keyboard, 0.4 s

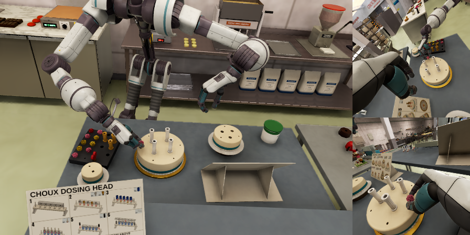R -112 896 945, 63 73 27, 40 0 -92, 7, tips 22 40 153, 24 80 154, 9 55 79. L 197 647 942, 0 100 0, 91 0 42, 28, tips 21 -34 153, 30 -82 155, 6 -82 155. Base. Camera 1021, 5 61 79, 100 -8 0

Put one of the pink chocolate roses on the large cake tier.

R> f6 x7 thumb 1 0 0 index -1 -1 0 middle 0 1 -1 L> x1
